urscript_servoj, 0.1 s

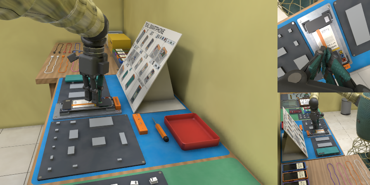R joints 120 25 67 106 -61 -73 -64, 659 37 55, -7 5 -100, 71 70 -1, 3. Torso joints 419. Camera 603 -649 359, 28 88 -39, 96 -29 2
servoj([2.0952, 0.4361, 1.1751, 1.8433, -1.0597, -1.2824, -1.1176])
rq_move(248)
set_torso([0.419])

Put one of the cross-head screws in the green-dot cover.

servoj([2.0852, 0.4336, 1.1745, 1.8488, -1.0650, -1.2704, -1.1401])
rq_move(254)
